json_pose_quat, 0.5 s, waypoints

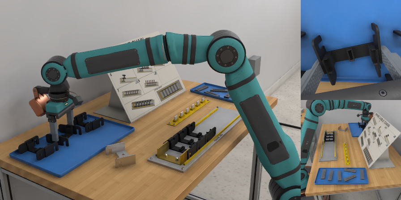R 635 578 884, 0 0 -100, -49 87 0, 93. Camera -521 1189 1504, 70 -61 -37, -67 -75 -2
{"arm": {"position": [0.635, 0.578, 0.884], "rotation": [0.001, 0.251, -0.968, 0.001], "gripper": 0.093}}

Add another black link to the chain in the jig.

{"arm": {"position": [0.618, 0.556, 0.932], "rotation": [-0.001, 0.225, -0.974, 0.001], "gripper": 0.083}}
